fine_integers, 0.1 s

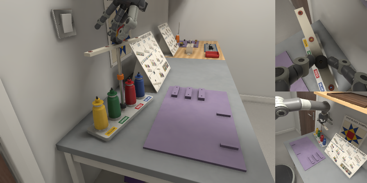R 795 -46 325, 29 42 -86, 82 -57 -1, 24, tips 0 -24 177, 30 126 156, 0 23 179, -30 126 155. Base. Camera 511 503 404, 33 -83 -44, -94 -35 -4
79538,-4627,32491,-24923,-12938,-6808,2405,0,-2436,17746,3034,12591,15556,0,2299,17877,-3034,12631,15529,0,0,0

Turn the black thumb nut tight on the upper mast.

79358,-4511,32578,-27286,-9062,-7491,838,0,-2123,17676,3034,12540,15606,0,1970,17794,-3034,12638,15521,-2,-1,-1
